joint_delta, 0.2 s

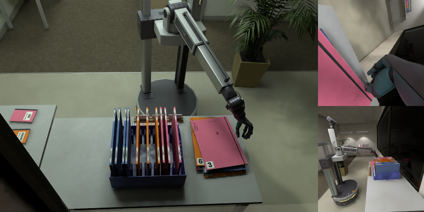R joints -10 78 297 -158 49 83, 895 183 104, 48 -27 -84, 11 96 -24, 21, tips 15 30 122, 21 65 123, 4 66 123, -13 66 119, -28 68 108. Torso joints 713. Base. Camera 1592 -543 1359, -62 18 -76, 24 97 3

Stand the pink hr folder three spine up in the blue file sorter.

R500482505506482490505t500497500i500503500m500503500r500502500l500503500 B500500500
